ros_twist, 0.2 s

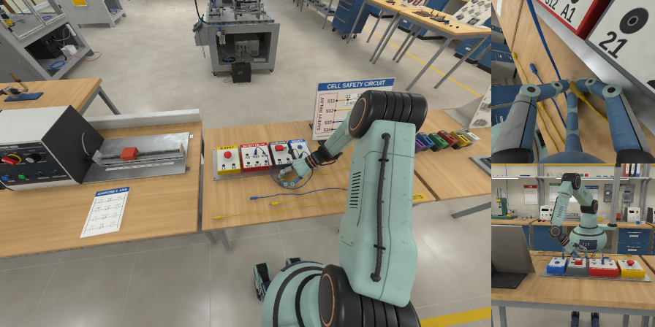R 424 -29 18, -4 74 -67, 5 -67 -74, 13, tips 0 -15 144, 12 6 144, -13 6 144. Base. Camera 45 200 715, 58 -8 -81, -14 -99 0

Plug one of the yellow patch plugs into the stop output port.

twist: {linear: {x: 0.001, y: 0.000, z: 0.016}, angular: {x: 0.00, y: 0.00, z: 0.00}}
gripper: {position: 0.029}
thumb: {thumb_x: 0.000, thumb_y: -0.027, thumb_z: 0.007}
index: {index_x: 0.034, index_y: 0.020, index_z: 0.011}
middle: {middle_x: -0.034, middle_y: 0.021, middle_z: 0.011}
cmd_vel: {linear: {x: 0.000, y: 0.000}, angular: {z: 0.00}}
